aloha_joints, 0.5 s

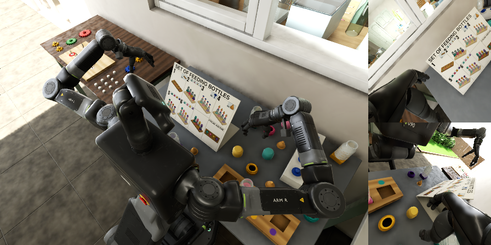R joints 78 50 -66 98 116 -88 -63, 411 -177 181, -2 0 -100, -37 93 0, 58, tips 15 10 125, 24 83 126, 7 83 125, -10 40 66, -21 39 60. L joints 99 103 -69 118 104 -77 -2, 330 433 293, 0 -1 -100, -94 34 0, 96, tips 15 12 123, 21 -106 124, 4 -106 125, -13 -107 122, -28 -104 102. Torso joints 276. Base. Camera -105 -338 974, 38 45 -81, 67 -74 -10
[1.733, 1.802, -1.211, 2.066, 1.810, -1.340, -0.037, 1.00, 0.015, 0.012, 0.123, 0.021, -0.106, 0.124, 0.004, -0.106, 0.125, -0.013, -0.107, 0.122, -0.028, -0.104, 0.102, 1.362, 0.875, -1.158, 1.712, 2.025, -1.529, -1.100, 0.61, 0.015, 0.010, 0.125, 0.024, 0.083, 0.126, 0.007, 0.083, 0.125, -0.010, 0.040, 0.066, -0.021, 0.039, 0.060, 0.276, 0.000, 0.000, 0.000]

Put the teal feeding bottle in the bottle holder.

[1.732, 1.802, -1.212, 2.065, 1.810, -1.339, -0.038, 1.00, 0.015, 0.012, 0.123, 0.021, -0.106, 0.124, 0.004, -0.106, 0.125, -0.013, -0.107, 0.122, -0.028, -0.104, 0.102, 1.453, 0.586, -1.225, 1.298, 1.838, -1.332, -0.838, 0.61, 0.015, 0.009, 0.125, 0.024, 0.084, 0.126, 0.007, 0.083, 0.125, -0.010, 0.040, 0.066, -0.021, 0.039, 0.059, 0.276, 0.000, 0.000, 0.000]
